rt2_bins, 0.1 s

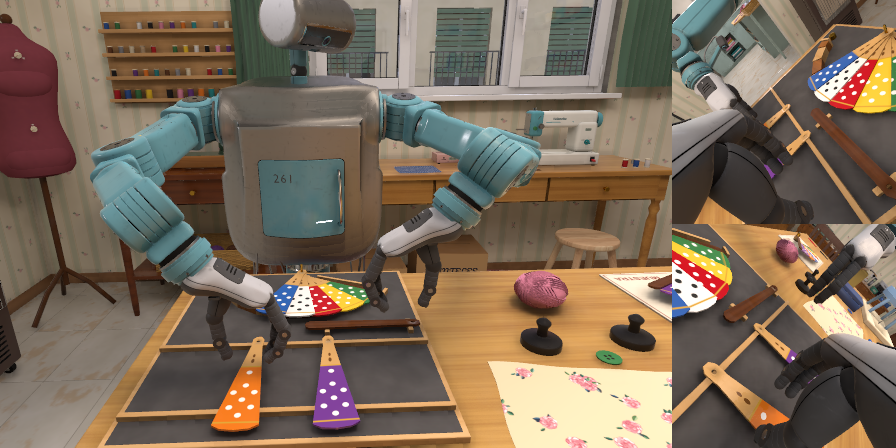R 622 -57 55, 1 0 -100, -1 100 0, 42, tips 15 18 125, 21 75 126, 4 76 125. L 580 159 102, -1 0 -100, 1 100 0, 42, tips 15 -18 124, 21 -75 125, 4 -76 125. Base. Camera 1112 49 385, -95 3 -30, 3 100 -1

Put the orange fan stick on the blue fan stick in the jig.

0 128 128 124 128 128 128 142 128 128 128 128 128 128 128 128 128 128 128 128 128 128 128 141 128 128 128 128 128 128 128 128 128 128 128 128
